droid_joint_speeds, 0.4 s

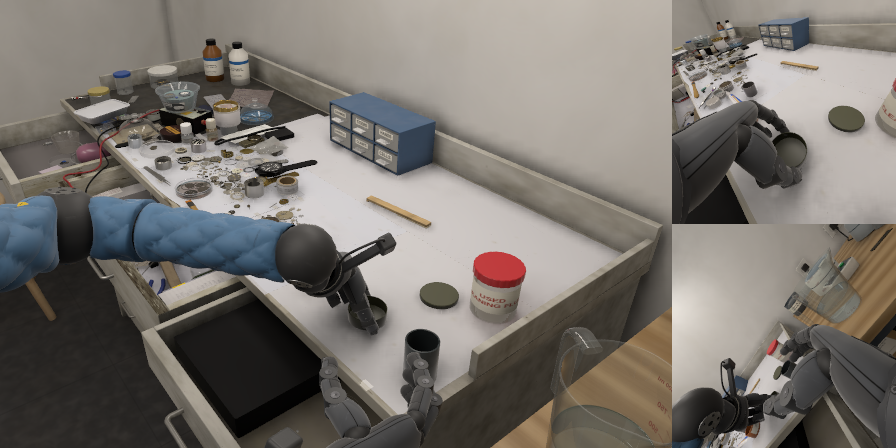R joints 41 8 -73 112 -40 -67 161, 501 117 116, 54 84 0, 84 -53 -13, 72, tips 17 2 124, 28 91 125, 6 90 124, -17 91 121. L joints 72 47 -74 102 31 -88 128, 634 292 17, 36 -22 -91, -42 -91 5, 35, tips 17 -11 124, 27 -81 125, 6 -45 64, -14 -43 57. Torso joints 280. Camera 207 -216 567, 51 68 -52, 80 -60 -1

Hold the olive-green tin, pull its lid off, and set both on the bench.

[0.00, 0.00, 0.00, 0.00, 0.00, 0.00, 0.00, 0.25, 0.000, 0.000, 0.000, 0.000, 0.000, 0.000, 0.000, 0.000, 0.000, 0.000, 0.000, 0.000, 0.00, 0.00, 0.00, -0.01, 0.00, 0.00, 0.00, 0.54, -0.001, 0.024, 0.000, 0.003, -0.022, 0.001, 0.000, 0.000, 0.005, 0.000, 0.003, 0.005, 0.000]
